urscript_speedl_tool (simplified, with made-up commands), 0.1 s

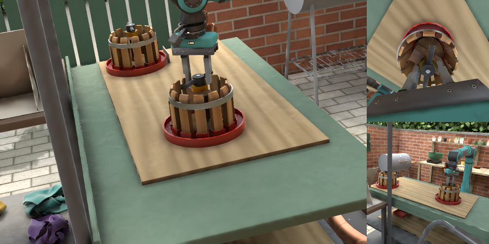R -27 553 1454, 0 100 0, -95 0 32, 44. Base. Camera 711, -5 42 91, 99 12 0

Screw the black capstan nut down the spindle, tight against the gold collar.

speedl(in_tool([0.002, 0.005, -0.036, 0.00, 0.00, 0.00]), a=5)
rq_move(153)
set_base([0.000, 0.000, 0.00])
